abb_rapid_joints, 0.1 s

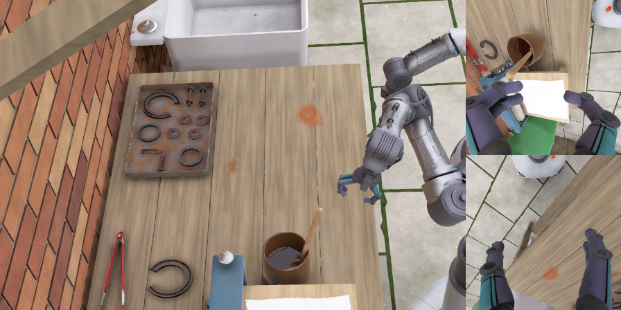R joints 137 -3 46 87 -31 -62 -36, 326 8 191, 0 0 -100, 0 100 0, 83, tips 0 -50 96, 8 49 97, -8 49 97. L joints 118 -24 -126 125 58 -98 -83, 168 343 327, 20 28 -94, -83 -47 -31, 39, tips 0 26 84, 8 -25 85, -8 -25 85. Torso joints 321. Camera -475 1110 1680, 53 -38 -76, -67 -73 -10
T_ROB_R: MoveAbsJ [137.4,-3.3,46.1,87.3,-31.2,-62.3,-35.5], vmax, fine, tool0;
T_ROB_R: g_MoveTo 83.2;
T_ROB_R: Set_thumb [0.0,-49.8,96.1];
T_ROB_R: Set_index [7.6,49.0,96.9];
T_ROB_R: Set_middle [-7.6,49.0,96.9];
T_ROB_L: MoveAbsJ [117.5,-23.8,-125.8,124.9,57.9,-98.2,-83.2], vmax, fine, tool0;
T_ROB_L: g_MoveTo 39.0;
T_ROB_L: Set_thumb [0.0,25.7,84.3];
T_ROB_L: Set_index [7.6,-24.6,84.9];
T_ROB_L: Set_middle [-7.6,-24.6,85.0];
Set_torso [321.5];

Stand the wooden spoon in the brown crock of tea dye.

T_ROB_R: MoveAbsJ [137.3,-3.3,46.0,87.3,-31.2,-62.1,-35.5], vmax, fine, tool0;
T_ROB_L: MoveAbsJ [115.4,-23.7,-129.9,126.9,56.7,-100.8,-85.8], vmax, fine, tool0;
T_ROB_L: Set_thumb [0.0,25.9,84.3];
T_ROB_L: Set_index [7.6,-24.8,85.0];
T_ROB_L: Set_middle [-7.6,-24.8,85.0];
Set_torso [322.6];
